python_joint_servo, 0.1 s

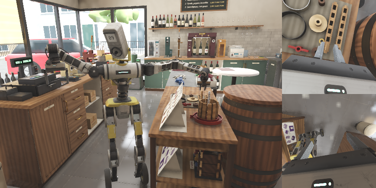R joints 19 121 -4 102 123 -99 8, 302 -452 376, 0 0 -100, 0 -100 0, 110. L joints 82 117 -94 78 -112 95 117, 42 737 168, -48 22 -85, 42 91 0, 30. Torso joints 426. Base. Camera 1626 -203 645, -94 21 -28, 23 97 -2
right.servo_j([0.326, 2.114, -0.073, 1.786, 2.142, -1.720, 0.148])
right.gripper.move(0.110)
left.servo_j([1.434, 2.037, -1.641, 1.364, -1.963, 1.654, 2.049])
left.gripper.move(0.030)
torso.move(0.426)
base.move(0.000, 0.000, 0.000)

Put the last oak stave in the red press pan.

left.servo_j([1.436, 2.026, -1.705, 1.356, -1.947, 1.599, 2.081])
